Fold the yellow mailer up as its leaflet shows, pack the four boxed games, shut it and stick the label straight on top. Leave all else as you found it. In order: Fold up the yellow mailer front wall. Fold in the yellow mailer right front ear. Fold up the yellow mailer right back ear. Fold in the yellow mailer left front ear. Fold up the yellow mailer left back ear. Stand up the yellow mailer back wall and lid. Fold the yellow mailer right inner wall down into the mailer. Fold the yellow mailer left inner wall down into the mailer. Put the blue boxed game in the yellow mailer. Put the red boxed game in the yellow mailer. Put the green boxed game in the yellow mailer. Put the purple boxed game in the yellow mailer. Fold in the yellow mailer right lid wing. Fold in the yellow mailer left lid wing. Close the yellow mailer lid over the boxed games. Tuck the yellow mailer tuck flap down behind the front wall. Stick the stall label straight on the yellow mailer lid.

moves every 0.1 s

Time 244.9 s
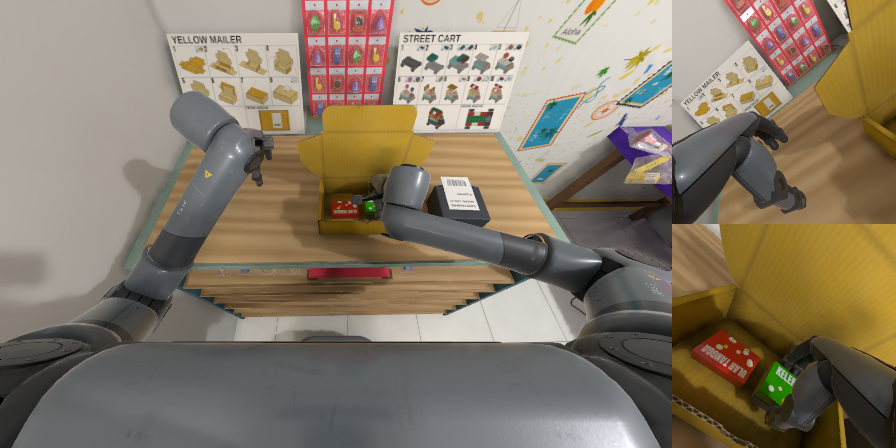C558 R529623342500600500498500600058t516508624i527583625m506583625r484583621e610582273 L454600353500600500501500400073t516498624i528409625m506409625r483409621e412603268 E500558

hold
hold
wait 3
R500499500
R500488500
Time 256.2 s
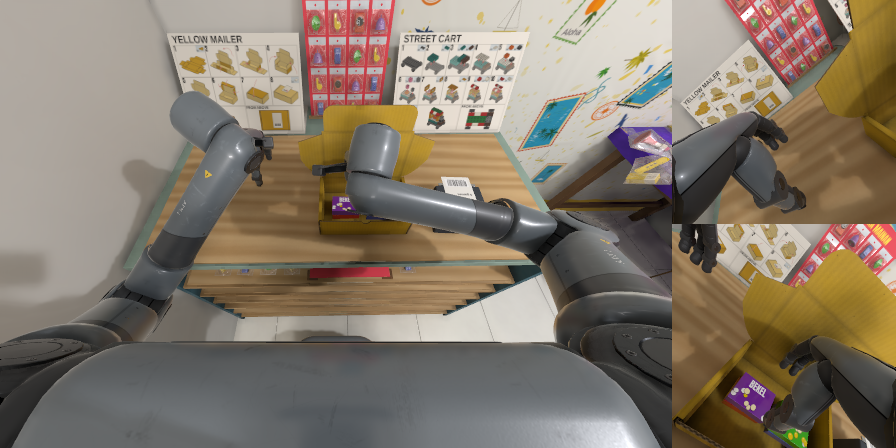C558 R512603342500600500499500600064t517507624i527587625m506587625r484587621e596580290 L454600353501600500502500400073t516498624i528409625m506409625r483409621e412603268 E500558

R565493499e550485461
R568497499
R566498499
R565498500499500500500
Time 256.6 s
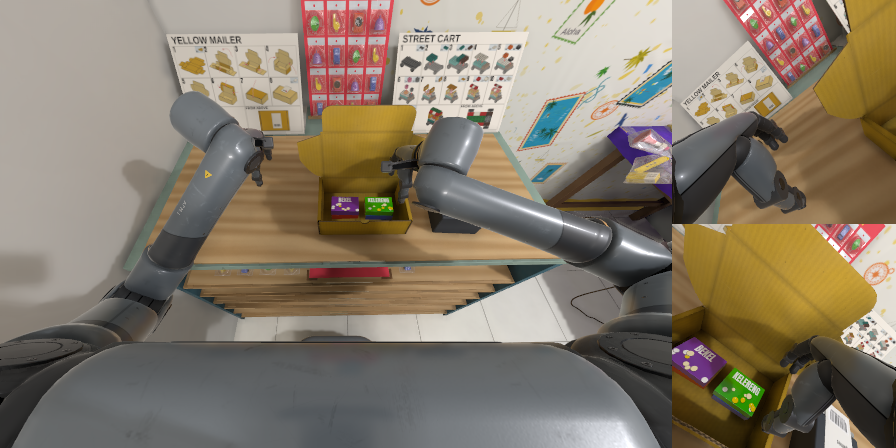C558 R543601342500600500498500600072t517502624i528591625m506591625r483591621e617572270 L454600353500600500501500400073t516498624i528409625m506409625r483409621e412603268 E500558

R565498500
R567498501
R564498507
R560498517
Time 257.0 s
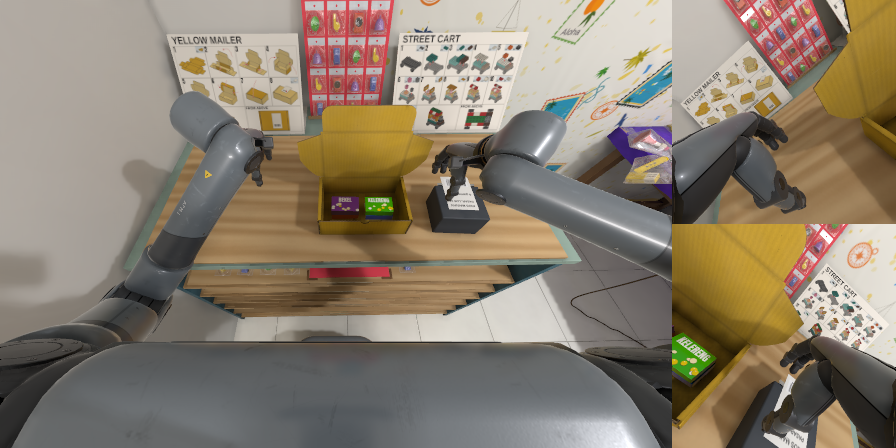C558 R571600345500600500498500600072t517502624i528591625m506591625r483591621e628557250 L454600353500600500501500400073t516498624i528409625m506409625r483409621e412603268 E500558

R548499526
R534500530
R519500522
hold
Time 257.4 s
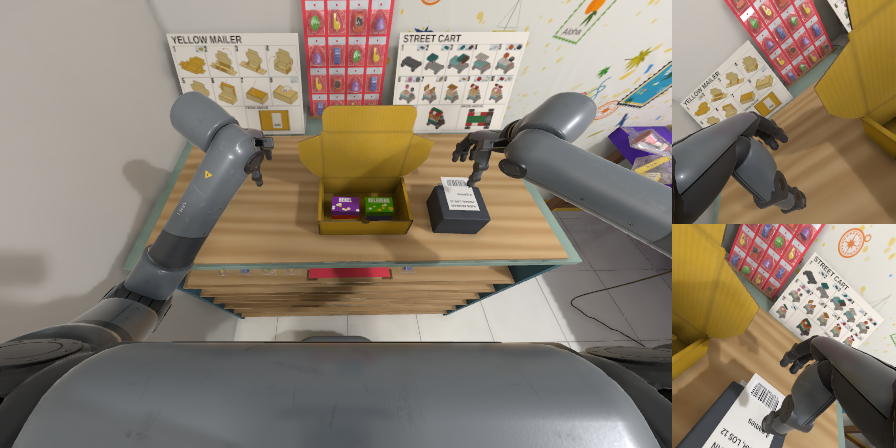C558 R584600355500600499498501600072t517502624i528591625m506591625r483592621e628555250 L454600353500600500501500400073t516498624i528409625m506409625r483409621e412603267 E500558

R500500500
hold
hold
hold
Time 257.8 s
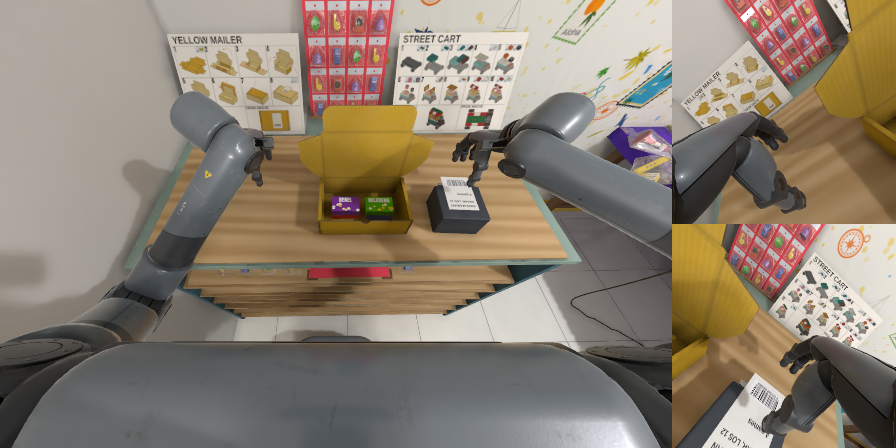C558 R584600355500600500498500600072t517502624i528591625m506591625r483592621e628555250 L454600353500600500501500400073t516498624i528409625m506409625r483409621e412603268 E500558

hold
R500500500e500495501 L500501500
Re500495500 Le498495497
R500500500e500495499 Le498493495
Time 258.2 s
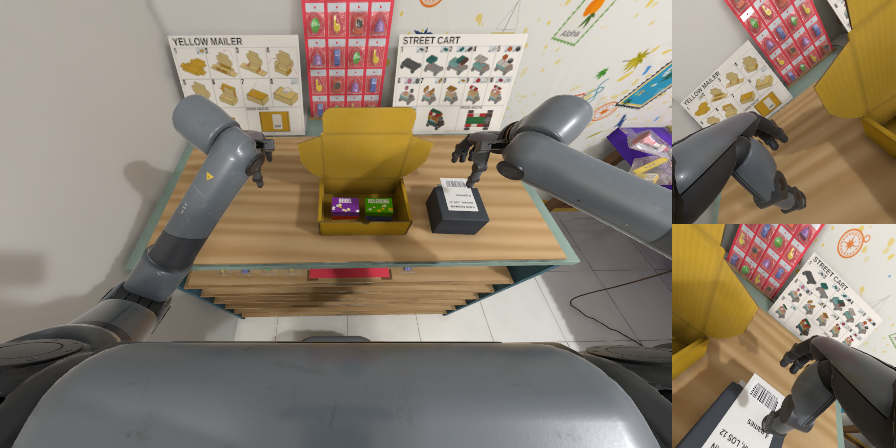C558 R584602355500600500498500600072t517502624i528591625m506591625r483592621e628555250 L454602353500600500502500400073t516498624i528409625m506409625r483409621e412603267 E500558

Re499495499 Le499491493
R500501499e499493499 Le500489492
Re499493499 Le500487491
Re498492499 Le499485490
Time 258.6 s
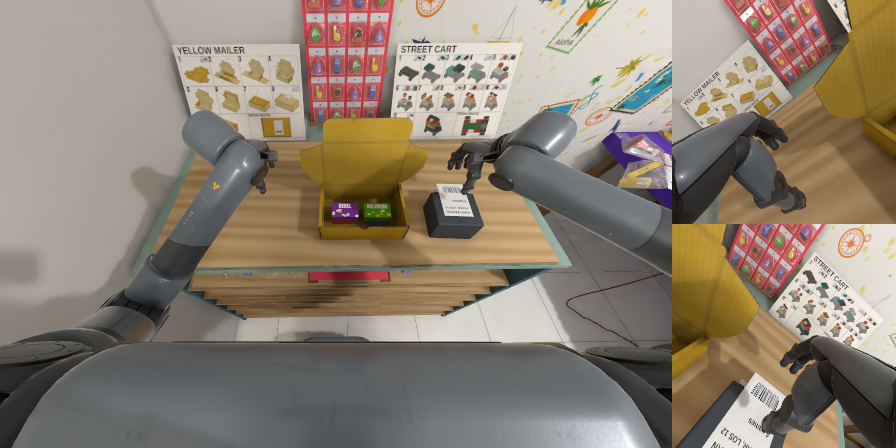C558 R584608355500600500498500600072t517502624i528591625m506591625r483592621e628558250 L454607353500600500501500400073t516498624i528409625m506409625r483409621e411604264 E500558

Re498491500 Le499484490
Re498491500 Le500484490
Re498491499 Le500484491
Re497492499 Le500484491
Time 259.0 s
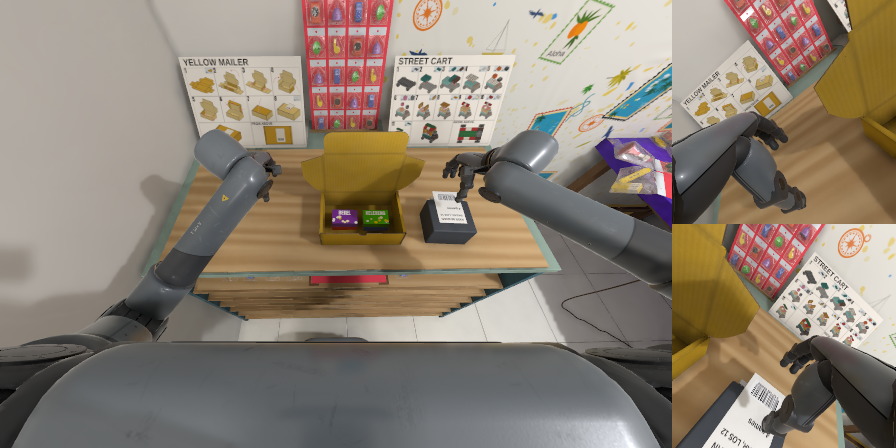C558 R584617355500600500498500600072t517502624i528591625m506591625r483592621e627564250 L454617353500600500502500400073t516498624i528409625m506409625r483409621e411607259 E500558

Re497492499 L500500500e500483492
Re497491500 Le501483492
Re497491500 Le501484493
Re497493500 L500500500e501487494
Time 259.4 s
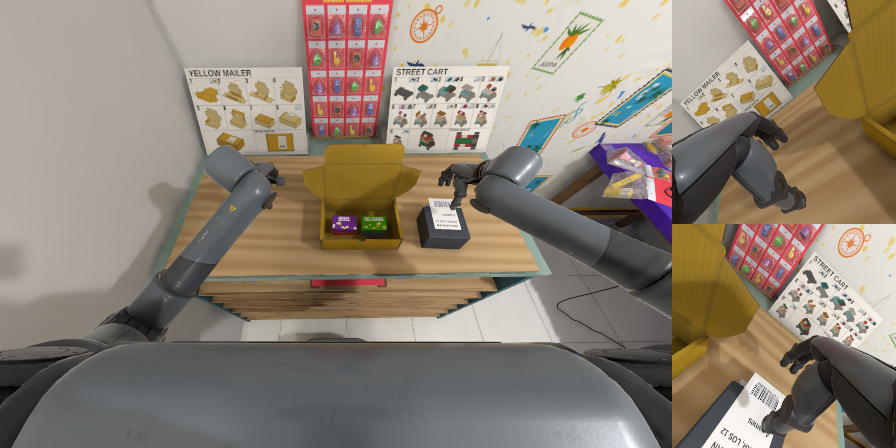C558 R584626355500600500499500600072t517502624i528591625m506591625r483592621e626568250 L454625353500600500502500400073t516498624i528409625m506409625r483409621e411608256 E500558

Re498495499 Le501490496
R500499500e499496499 L500499500e500492497
Re499497500 Le500494499
hold
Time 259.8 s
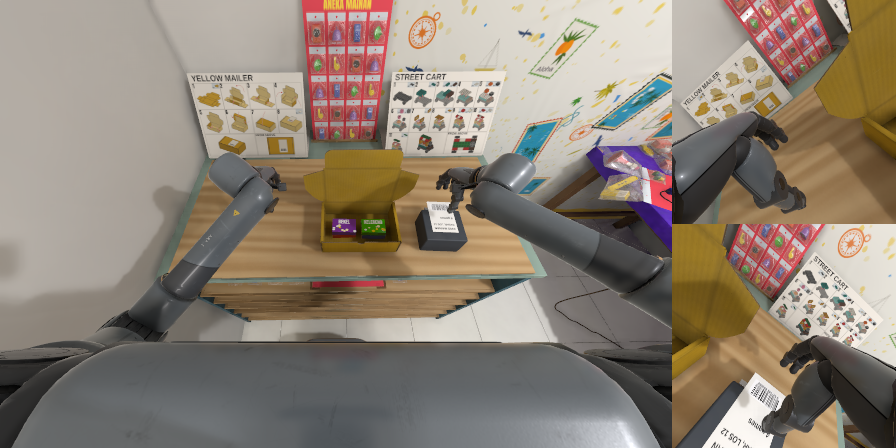C558 R584629355500600500499500600072t517502624i528591625m506591625r483592621e625570250 L454629353500600500502500400073t516498624i528409625m506409625r483409621e411608254 E500558

hold
hold
hold
R502497499505492499500t500505500i500495500m500495500r500495500 L498493513507501501500t500495500i500503500m500505500r500504500
R504495499510483498500t500511500i499489500m500489500r501490500 L497486526514503502500t500489500i499509500m500510500r501510500
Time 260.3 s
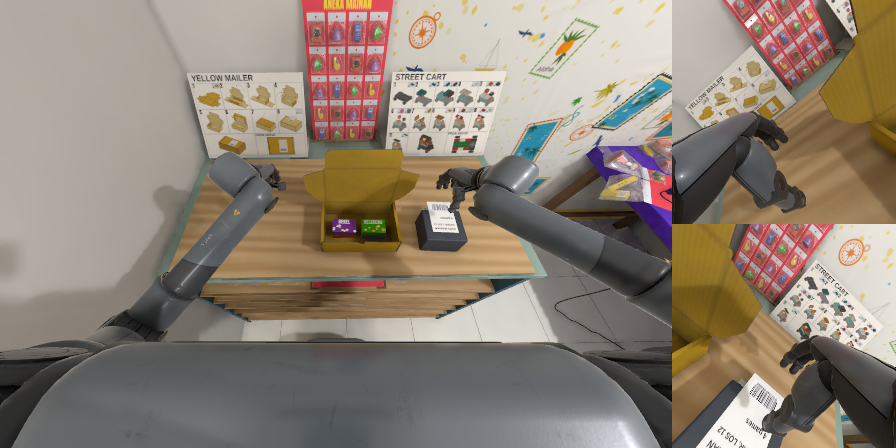C558 R585628355501600505490495599068t517504624i527588625m506589625r484589621e626569248 L454627357499600507500507400069t516496624i527410625m506412625r484411621e411608255 E500558

R506494498514476497500t500512500i499488500m500488500r501488500 L497481533518505502500t500488500i499510500m500512500r501511500
R507493498517471496500t500511500i499488500m500488500r501488500 L498476535521507503500t500489500i499510500m500512500r501511500
R507493497519468496500t500510500i500495500m500493500r501490500 L498471537525509505500t500490500i499510500m500506500r501511500
R506493498519467496500t500508500i500495500m500495500r500495500 L499467538527510506500t500492500i499506500m500506500r500505500
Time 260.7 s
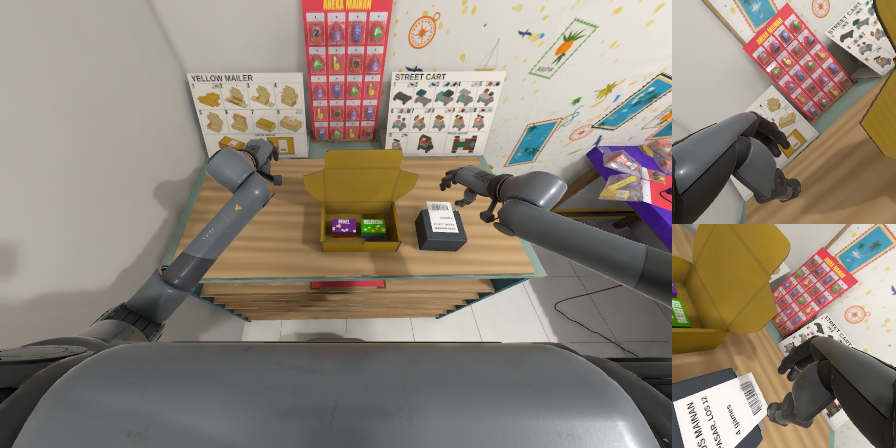C558 R587625355499595531448473581041t517518624i526576625m506576625r485575621e629558242 L452616374496592539487538409042t516482624i526423625m506424625r485425621e410606258 E500558

R504494499516473497500t500502500i500496500m500496500r500496500 L501469531524510506500t500498500i499506500r500504500
R505493501513480498500t500502500 L503473522520510507500t500498500
R503494500511483498500t500503500e498478513 L504476518518509506500t501498499i500505499m500502499
R502494499512481497500t500502500e499495507 L505475517518510507500t500498500i500501500
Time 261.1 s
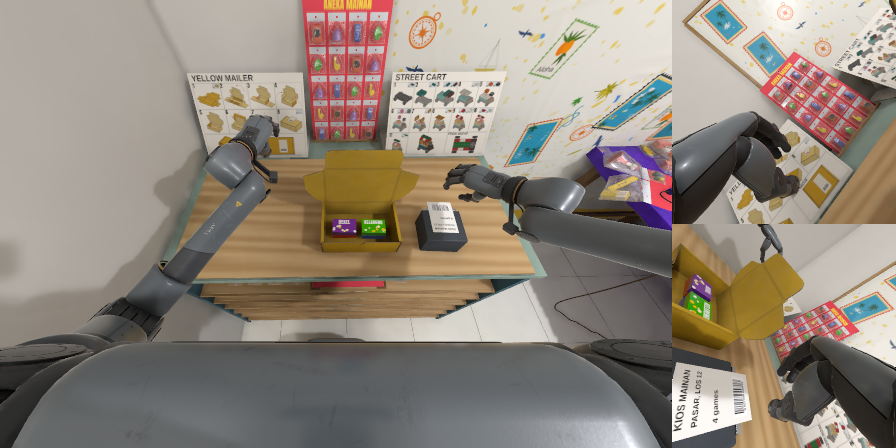C558 R588623355491587548425462554034t517521624i526572625m506572625r485572621e629542247 L454604385496576565470561427034t517478623i526429625m506428625r485427621e409605259 E500558

R499496498514474497500 L511468516523515511500
R496494499518468496500 L517462514528520515500i500499500
R492494499519466495500 L521466508529523517500
R489494500520465495500 L524473501528525519500
